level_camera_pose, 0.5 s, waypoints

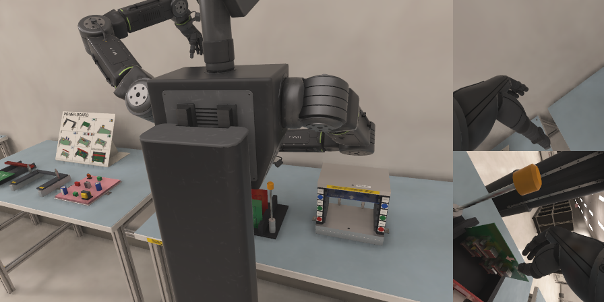R -5 559 904, -46 87 18, -39 -1 -92, 14, tips 12 26 105, 18 53 105, 4 53 106, -10 53 102, -23 56 92. L -124 122 1230, 0 100 0, -36 0 -93, 81, tips 13 10 103, 18 -89 104, 3 -89 105, -11 -90 102, -24 -88 86. Base. Camera 1559, -4 40 91, 100 9 0
R499640476454587518461499408014t500500500i500500500m500500500r500500500l500500500 L469530557500600500464500407081t500500500i500500500m500500500r500500500l500500500 B500500500

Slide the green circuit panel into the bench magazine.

R499651476454587519460499408014
